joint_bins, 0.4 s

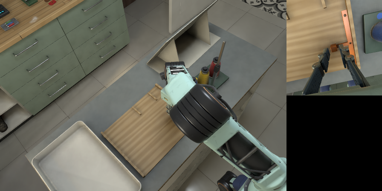R joints -28 44 -49 109 44 48 -44, 490 -74 61, 0 -1 -100, 1 -100 1, 30. Torso joints 398. Base. Camera 176 304 968, 44 -31 -84, -69 -71 -9

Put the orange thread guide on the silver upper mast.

134 134 137 129 135 120 123 55 128 128 128 128
